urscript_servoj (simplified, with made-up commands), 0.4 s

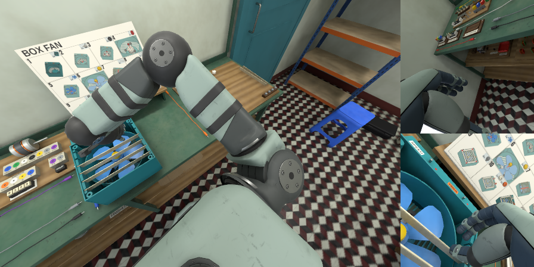R joints 123 -3 59 96 70 9 18, 533 -9 169, 6 -4 -100, 98 -21 7, 16, tips 13 25 104, 20 54 105, 5 54 106, -8 34 55. L joints 153 33 -104 127 -58 8 -34, 141 589 169, 0 0 -100, -63 -78 0, 81, tips 13 10 103, 18 -89 104, 3 -89 105, -11 -90 102. Torso joints 720. Base. Head -43 57. Camera 105 -45 639, 40 -37 -84, -68 -74 0
right: servoj([2.1398, -0.0472, 1.0338, 1.6732, 1.2153, 0.1644, 0.3069])
right: rq_move(203)
right: set_thumb([0.013, 0.025, 0.104])
right: set_index([0.020, 0.054, 0.105])
right: set_middle([0.005, 0.054, 0.106])
right: set_ring([-0.008, 0.034, 0.055])
left: servoj([2.6714, 0.5747, -1.8068, 2.2173, -1.0162, 0.1453, -0.5942])
left: rq_move(0)
left: set_thumb([0.013, 0.010, 0.103])
left: set_index([0.018, -0.089, 0.104])
left: set_middle([0.003, -0.089, 0.105])
left: set_ring([-0.011, -0.090, 0.102])
set_torso([0.720])
set_base([0.000, 0.000, 0.0000])
set_head([-0.7429, 0.9986])

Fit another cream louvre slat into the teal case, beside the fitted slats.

right: servoj([2.1890, 0.1219, 0.9864, 1.7813, 1.2120, 0.0833, 0.3472])
right: rq_move(204)
right: set_index([0.020, 0.054, 0.106])
right: set_ring([-0.008, 0.033, 0.056])
left: servoj([2.6716, 0.5761, -1.8061, 2.2136, -1.0154, 0.1444, -0.5919])
set_base([0.000, 0.000, 0.0001])
